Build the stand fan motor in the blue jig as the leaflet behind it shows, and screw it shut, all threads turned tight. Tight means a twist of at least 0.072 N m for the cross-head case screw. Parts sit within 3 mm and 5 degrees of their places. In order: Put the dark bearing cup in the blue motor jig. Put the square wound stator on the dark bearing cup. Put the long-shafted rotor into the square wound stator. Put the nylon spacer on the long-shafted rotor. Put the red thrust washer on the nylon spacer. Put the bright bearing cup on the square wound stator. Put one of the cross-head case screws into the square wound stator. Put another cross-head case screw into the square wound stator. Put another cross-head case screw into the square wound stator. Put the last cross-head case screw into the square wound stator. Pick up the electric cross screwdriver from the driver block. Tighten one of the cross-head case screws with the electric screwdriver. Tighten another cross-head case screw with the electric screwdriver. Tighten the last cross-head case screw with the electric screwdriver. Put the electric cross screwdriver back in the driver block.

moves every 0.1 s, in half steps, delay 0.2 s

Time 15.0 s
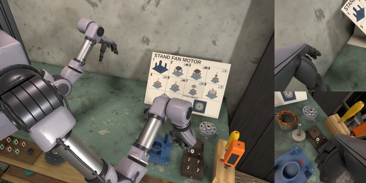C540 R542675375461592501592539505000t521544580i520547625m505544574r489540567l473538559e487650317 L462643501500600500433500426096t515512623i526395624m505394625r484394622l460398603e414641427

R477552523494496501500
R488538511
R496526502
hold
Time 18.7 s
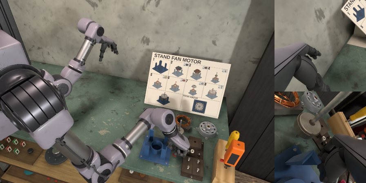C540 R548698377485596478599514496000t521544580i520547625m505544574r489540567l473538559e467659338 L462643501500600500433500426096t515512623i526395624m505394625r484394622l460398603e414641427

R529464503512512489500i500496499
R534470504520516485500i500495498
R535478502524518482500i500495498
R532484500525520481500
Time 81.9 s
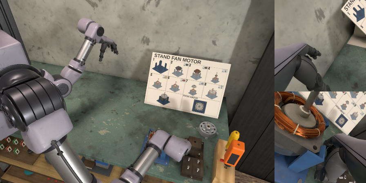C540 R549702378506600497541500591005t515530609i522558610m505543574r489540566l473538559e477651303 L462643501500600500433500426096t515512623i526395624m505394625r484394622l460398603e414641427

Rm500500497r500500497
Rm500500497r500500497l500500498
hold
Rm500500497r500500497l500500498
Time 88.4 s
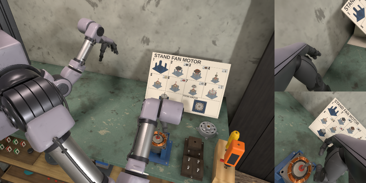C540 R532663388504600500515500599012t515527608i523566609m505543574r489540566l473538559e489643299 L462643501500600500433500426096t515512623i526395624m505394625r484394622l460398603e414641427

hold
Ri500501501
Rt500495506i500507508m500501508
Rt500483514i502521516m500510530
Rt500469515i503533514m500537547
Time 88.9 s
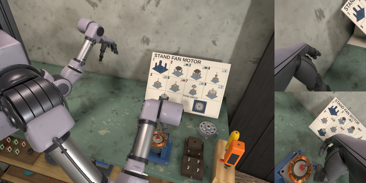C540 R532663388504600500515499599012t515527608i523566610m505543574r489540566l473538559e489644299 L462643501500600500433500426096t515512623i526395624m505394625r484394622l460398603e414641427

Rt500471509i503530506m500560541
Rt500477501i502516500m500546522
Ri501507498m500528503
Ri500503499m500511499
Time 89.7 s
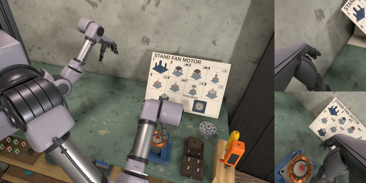C540 R532663388504600500515499599096t515488623i526606624m505605625r489540566l473538559e489644299 L462643501500600500433500426096t515512623i526395624m505394625r484394622l460398603e414641427

R515504506500504500500
R531508514500508500500
R547514520500514500500
R561520524500522500500
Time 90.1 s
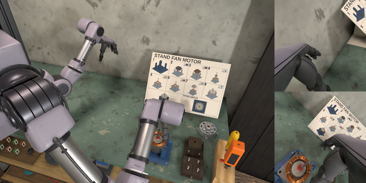C540 R535664389504600500517499598096t515488623i526606624m505606625r489540566l473538559e489644301 L462643501500600500433500426096t515512623i526395624m505394625r484394622l460398603e414641427

R573524528500530500500
R578526531502534501500
R577526533500536500500
R575524529500538500500
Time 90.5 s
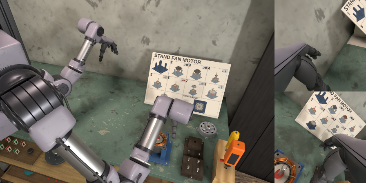C540 R549669394503600500535499594096t515488623i526606624m505606625r489540566l473538559e489649314 L462643501500600500433500426096t515512623i526395624m505394625r484394622l460398603e414641427

R570522528500538500500
R569522527500538500500
R567522529501538498500
R571522527501538498500
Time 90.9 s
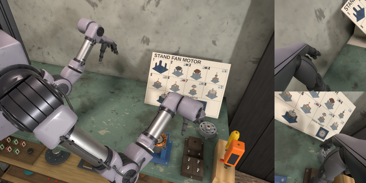C540 R564674400501600499559500581096t515488623i526606624m505606625r489540566l473538559e490650331 L462643501500600500433500426096t515512623i526395624m505394625r484394622l460398603e414641427

R575524529501538498500
R578524531501536498500
R581526534498534499500
R575528529498530499500
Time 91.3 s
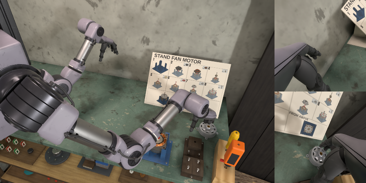C540 R580679407500600500579500562096t515488623i526606624m505606625r489540566l473538559e494646346 L462643501500600500433500426096t515512623i526395624m505394625r484394622l460398603e414641427

R559530523501524498500
R535532512499514497500
R514530505499506497500
R502522501
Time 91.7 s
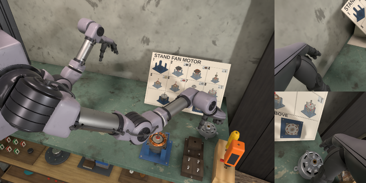C540 R594685412499600500589501545096t515488623i526606624m505606625r489540566l473538559e501634361 L462643501500600500433500426096t515512623i526395624m505394625r484394622l460398603e414641427

R498510499501502498500
hold
hold
R500502500
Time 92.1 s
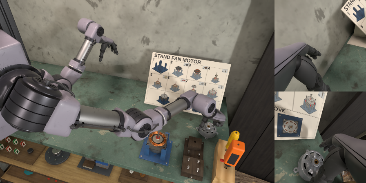C540 R594689413500600500590500544096t515488623i526606624m505606625r489540566l473538559e502631364 L462643501500600500433500426096t515512623i526395624m505394625r484394622l460398603e414641427

R502508501
R503516502
R503526502
R502532501498500499500t500501501i500498501m500498500
R500528500t500505501i499495501m500495500
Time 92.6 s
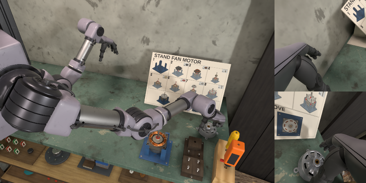C540 R595690413500600500590500544096t515488623i526606624m505606625r489540566l473538559e502631365 L462643501500600500433500426096t515512623i526395624m505394625r484394622l460398603e414641427

R500518500t500508501i499492501m500492500
R500510500t500511501i499490500m500490500
Rt500511501i499490500m500489500
Rt500502501i500501500m500501500
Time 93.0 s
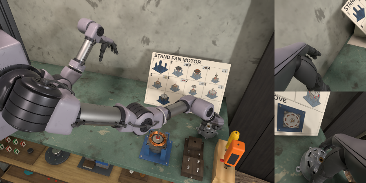C540 R595696413500600499590500544094t515492624i525600625m505601625r489540566l473538559e503628367 L462643501500600500433500426096t515512623i526395624m505394625r484394622l460398603e414641427

Rt501505502i500499501m500501500r500500498l500500498
Rt500506501i500495501m500496500r500500497
Rt500510501l500500497
Rt500511501i500494501r500500497
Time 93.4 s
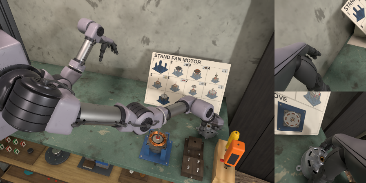C540 R595696413500600499590500544085t515497625i525597626m505597625r489540566l473538559e503628367 L462643501500600500433500426096t515512623i526395624m505394625r484394622l460398603e414641427

Rt501511501i500494501m500495500l500501498
Rt501512501i500493501m500494500r500501498l500501498
Rt501513501i499492501r500501498
R500498500t501514501i499491501m500493500
R500490500t501515501m500492500l500500499
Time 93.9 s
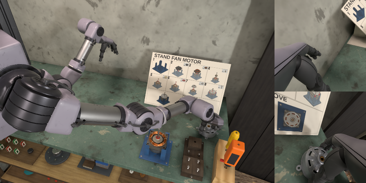C540 R595696413500600500590500544080t515500626i525595626m505595625r489541561l473539555e503628367 L462643501500600500433500426096t515512623i526395624m505394625r484394622l460398603e414641427

R501476498t501516501i499490501r500501499
R501456498500496500500t501518501i499489501m500491500l500501499
R497440498500492500500
R485420494500486500500t501520501i499488501m500490500r500500499l500501499
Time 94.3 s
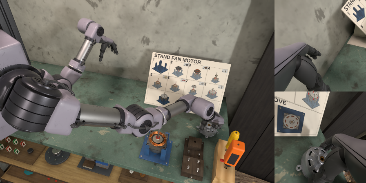C540 R595693413500600499590500544080t515500626i525595626m505595625r488542560l473539554e502629366 L462643501500600500433500426096t515512623i526395624m505394625r484394622l460398603e414641427

R469414489502482501500t501522500r500500498l500500499
R453414480502476501500t501523500i499487501m500489499
R437422472500472500500
R420438468499470502500t501525500i499486501m500487499l500500499
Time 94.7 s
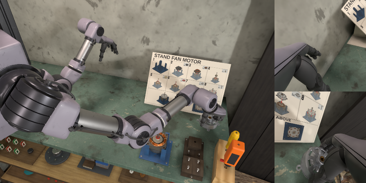C540 R590676411501600500585499553079t515501626i525595626m505594626r488542558l472540553e500636359 L462643501500600500433500426096t515512623i526395624m505394625r484394622l460398603e414641427

R411452464499468502500t502526500i499485501r500501499
R406464460501466503500t502527500m500487499l500501499
R404470459501464503500
R406474460499466504500
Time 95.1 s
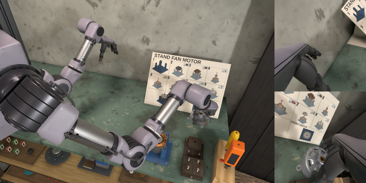C540 R573664404502600500570499571079t514501625i525595626m505594625r488543557l472539552e496644344 L462643501500600500433500426096t515512623i526395624m505394625r484394622l460398603e414641427

R403474461499466504500
R403474461501468503500
R404474459501470503500
R406474460501472503500
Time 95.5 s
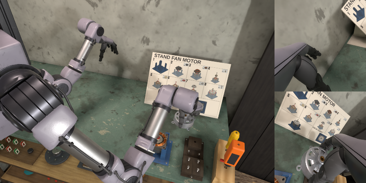C540 R552658395502600500551499586079t514501625i525595626m505594625r488543556l472540551e492648324 L462643501500600500433500426096t515512623i526395624m505394625r484394622l460398603e414641427

R411476464501476503500
R425488471501482503500
R441498477501486503500
R464512485501492503500
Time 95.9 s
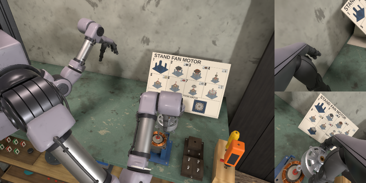C540 R533653387502600500534499594079t514501625i525595626m505594625r488543556l472540551e492642301 L462643501500600500433500426096t515512623i526395624m505394625r484394622l460398603e414641427

R487518494499496502500
R497514501
hold
hold
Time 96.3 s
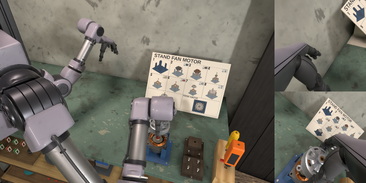C540 R526656385501600500528500596079t514501625i525595626m505594625r488543556l472540551e491637291 L462643501500600500433500426096t515512623i526395624m505394625r484394622l460398603e414641427

hold
R500510500
R503522499503498499500
R502528501
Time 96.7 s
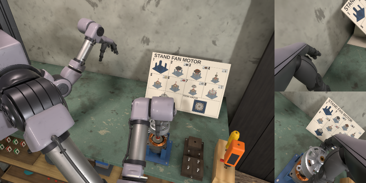C540 R527656384501600500528500596079t514501625i525595626m505594625r488543556l472540551e491637291 L462643501500600500433500426096t515512623i526395624m505394625r484394622l460398603e414641427

R503526499501500498500
R500522500
R500520500t503527500r500500499l500500499
R502522501
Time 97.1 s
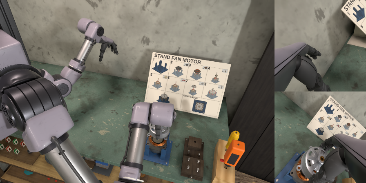C540 R527662385502600501528499596079t514501625i525595626m505594625r488543556l472540551e487640291 L462643501500600500433500426096t515512623i526395624m505394625r484394622l460398603e414641427

R499528502
R500536500
R500540500
R500538500
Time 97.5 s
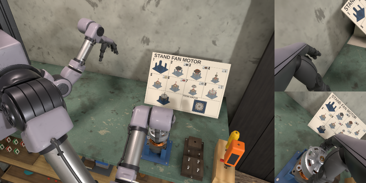C540 R527667385502600501528499596079t515501625i525595626m505594625r488543556l472540551e483644293 L462643501500600500433500426096t515512623i526395624m505394625r484394622l460398603e414641427

R500532500
R500524500
R500516500
R500508500
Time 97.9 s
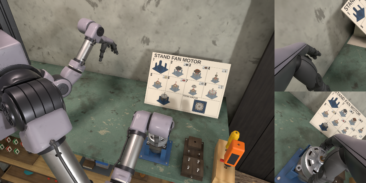C540 R527675385502600501528499596079t515501625i525595626m505594625r488543556l472540551e478648296 L462643501500600500433500426096t515512623i526395624m505394625r484394622l460398603e414641427

R500502500
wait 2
Rt501514501i500492501m500493500
R500498500t500499500i500499500m500499500
Ri500501500m500501500
hold
Rt500500501i500501500m500501500
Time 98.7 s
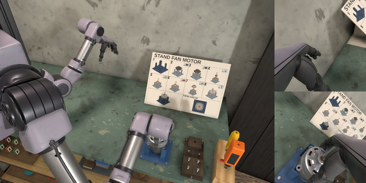C540 R527676385502600501528499596081t515499625i525595626m505595625r488543556l472540551e476649296 L462643501500600500433500426096t515512623i526395624m505394625r484394622l460398603e414641427

Ri500501500m500501500
Rt500496499i500504500m500505500r500500501
Rt501492498i501507499m500510500r500498505l500499504
Rt501490497m500508500r500497506
Rt500494498i500504499r500497507l500499504
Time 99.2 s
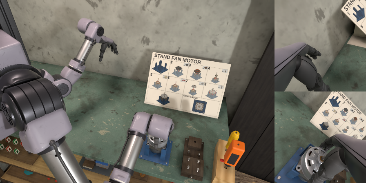C540 R527676384502600501528499596086t515497625i525598626m505597625r488543556l472540551e476649296 L462643501500600500433500426096t515512623i526395624m505394625r484394622l460398603e414641427

Rr500499505l500499504
Rr500500504l500499504
Rl500499504
hold
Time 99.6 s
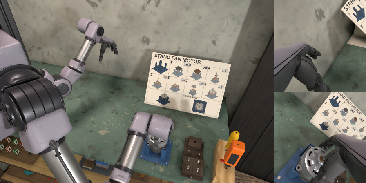C540 R527676385502600501528499596096t515488623i526605624m505605626r489540563l473539555e476649296 L462643501500600500433500426096t515512623i526395624m505394625r484394622l460398603e414641427

Rr500500501
hold
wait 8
R500490500
R500478500
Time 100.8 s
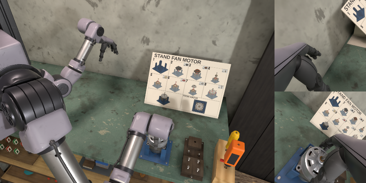C540 R527676385502600501528499596096t515488623i526605624m505605626r489540566l473538559e476649296 L462643501500600500433500426096t515512623i526395624m505394625r484394622l460398603e414641427

R500462500
R500452500
R500444500
R501444498
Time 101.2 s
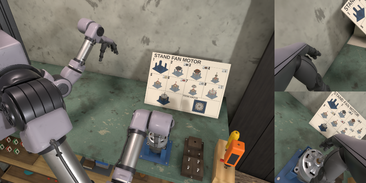C540 R527670385502600501528498596096t515488623i526605624m505605626r489540566l473538559e479647295 L462643501500600500433500426096t515512623i526395624m505394625r484394622l460398603e414641427

R502456501
R502470501
R499486502
hold
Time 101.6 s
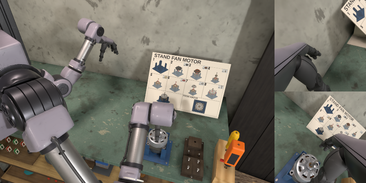C540 R527660385502600501528498596096t515488623i526605624m505605626r489540566l473538559e487640291 L462643501500600500433500426096t515512623i526395624m505394625r484394622l460398603e414641427

hold
hold
B498499501
B491497507
B478493518
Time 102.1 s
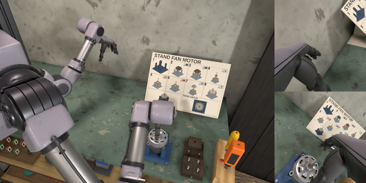C540 R527659385502600501528499596096t515488623i526605624m505605626r489540566l473538559e489639291 L462643501500600500433500426096t515512623i526395624m505394625r484394622l460398603e414641427

B465488528
B453484537
B446481543
B444480546
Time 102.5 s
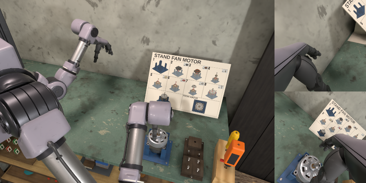C540 R522659383502600501523499597096t515488623i526605624m505605626r489540566l473538559e489639288 L452643496500600500437500422096t515512623i526395624m505394625r484394622l460398603e408641420

B443479547
B448482542
B455485536
B465488528
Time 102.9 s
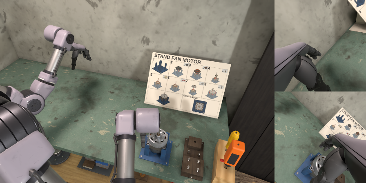C540 R509659376502600501510499599096t515488623i526605624m505605626r489540566l473538559e488639277 L424643478500600500448500415096t515512623i526395624m505394625r484394622l460398603e390641397

B479492518
B492497508
hold
hold
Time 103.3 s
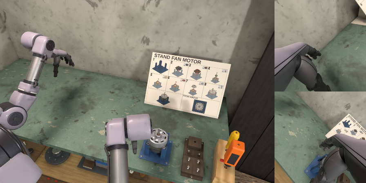C540 R501659370502600501501499600096t515488623i526605624m505605626r489540566l473538559e489639270 L408643464500600500456500410096t515512623i526395624m505394625r484394622l460398603e381641381

hold
hold
hold
hold
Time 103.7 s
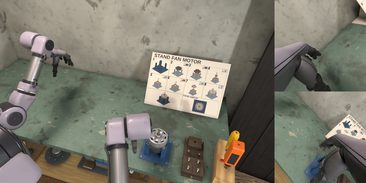C540 R501659370502600501501499600096t515488623i526605624m505605626r489540566l473538559e489639270 L407643465500600500456500410096t515512623i526395624m505394625r484394622l460398603e381641381

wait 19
Rm500488501
Rm500460489
Rm500444465
Rm500454452
Rm500478461
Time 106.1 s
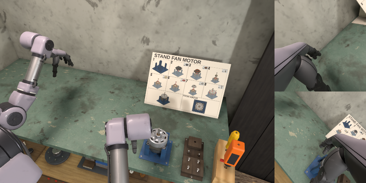C540 R501659370502600501501499600088t515488623i526605624m505577621r489540566l473538559e489639270 L407643465500600500456500410096t515512623i526395624m505394625r484394622l460398603e381641381

hold
Rm500499494
Rm500500498
hold
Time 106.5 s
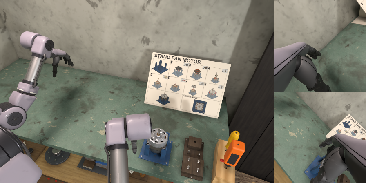C540 R501659370502600501501499600071t515488623i526605624m505543576r489540566l473538559e489639270 L407643465500600500456500410096t515512623i526395624m505394625r484394622l460398603e381641381

Rt500504501i500497501
R503500500t500510501i499492501
R507502499t500513501i499489501
R515502496t500513499i499488500
R519504495t500511493i499489495
R527506495500500503500t500511489i499489491
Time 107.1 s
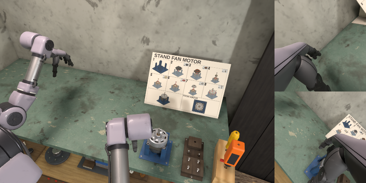C540 R502659370502600501501499600058t515497624i525597626m505544574r489540566l473538559e490638270 L407643465500600500456500410096t515512623i526395624m505394625r484394622l460398603e381641381

R532508494t500510486i499490487
R540508492500500503500t500510490i499491488
R545510491500500503500t500510495i499491493
R552512490501500504500t500511498i499490497
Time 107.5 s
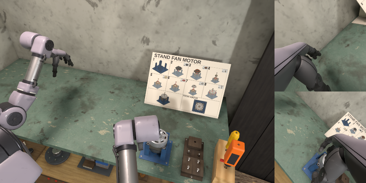C540 R507660369500600501501499600035t515512614i524581617m505544574r489540566l473538559e496630266 L407643465500600500456500410096t515512623i526395624m505394625r484394622l460398603e381641381

R558514488500502506500t500511500i499490500
R561512485500502506500t500504500i500497500
R561512488501500507500t501502499i500497498m500500499r500500499l500500499
R561514488501500507500t500494500i500498500m500500499r500501500l500499500
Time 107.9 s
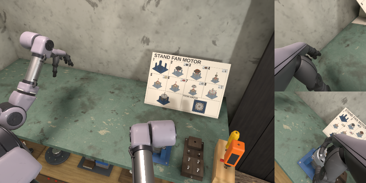C540 R518663367497600501501499600016t515525608i523569610m505543574r489540566l473538559e503619262 L407643465500600500456500410096t515512623i526395624m505394625r484394622l460398603e381641381

R562514487501500507500t500498500i500495500m500500501r500500501
R561512488500500506500t500502500m500500501r500500501l500500501
R561514488500502506500t500504500
R559516487500502506500t500505500
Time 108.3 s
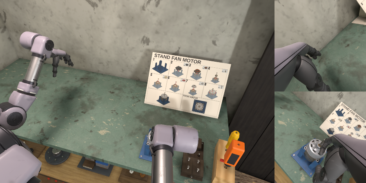C540 R531666364491600501501499600016t516524608i523566609m505543574r489540566l473537559e507613263 L407643465500600500456500410096t515512623i526395624m505394625r484394622l460398603e381641381

R562516487500500506500t500503499i500496499m500500499r500500499l500500499
R561516488500500506500t500499500i500500501l500500499
R556522489500502506500t500501500i500501500l500499500
R552532487500502506500l500500501
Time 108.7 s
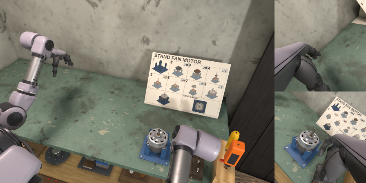C540 R544669361487599501502499600009t516529608i522562609m505544574r489540566l473538560e507617269 L407643465500600500456500410096t515512623i526395624m505394625r484394622l460398603e381641381

R546542490498500504500i500501500m500500501
R533546493498500504500
R523548496
R514544498500500503500
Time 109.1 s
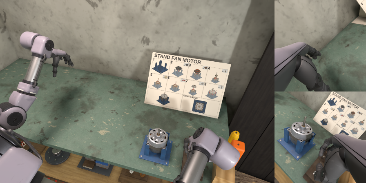C540 R556677359482598501502499600009t516530608i522563609m505543574r489540566l473538560e506624282 L407643465500600500456500410096t515512623i526395624m505394625r484394622l460398603e381641381

R507538499
R504532499
R502530499
R500520500
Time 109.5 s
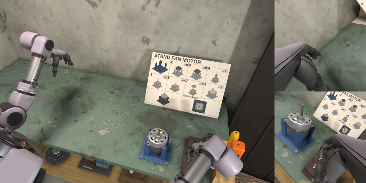C540 R558686358479598501502499600009t516530608i522563610m505543575r489540566l473538560e505628288 L407643465500600500456500410096t515512623i526395624m505394625r484394622l460398603e381641381

R500514500
R500508500498500501500
hold
hold
